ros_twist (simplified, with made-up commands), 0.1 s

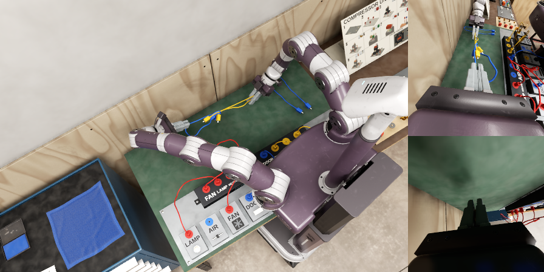R 472 -100 51, 8 73 -68, -99 11 1, 8. L 508 238 227, -13 -85 -50, -99 14 1, 3. Base. Camera -119 465 1554, 37 -17 -91, -64 -76 -12

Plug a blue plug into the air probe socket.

right_twist: {linear: {x: 0.006, y: 0.066, z: 0.088}, angular: {x: 0.00, y: 0.00, z: 0.00}}
right_gripper: {position: 0.007}
left_twist: {linear: {x: -0.048, y: -0.041, z: -0.048}, angular: {x: 0.13, y: -0.04, z: 0.01}}
left_gripper: {position: 0.000}
cmd_vel: {linear: {x: 0.000, y: 0.000}, angular: {z: 0.00}}
